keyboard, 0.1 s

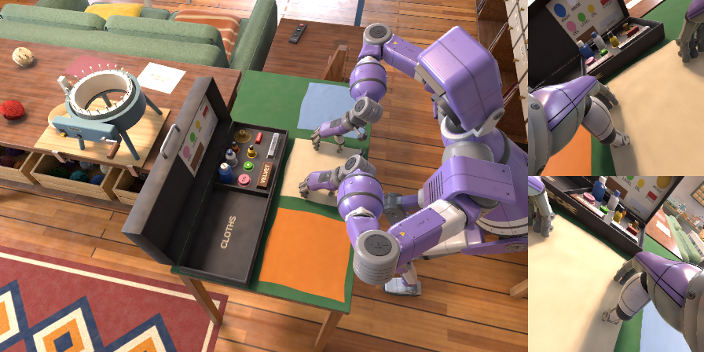R 180 1079 806, 1 100 -4, -97 2 25, 62, tips 15 8 125, 21 85 126, 4 85 125, -12 86 122. L 135 1078 631, 3 100 5, 97 -1 -25, 62, tips 15 -9 125, 21 -85 126, 4 -86 125, -12 -86 122. Base. Camera 1096, -4 84 54, 100 4 0

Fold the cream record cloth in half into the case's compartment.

R> f1 L> f1
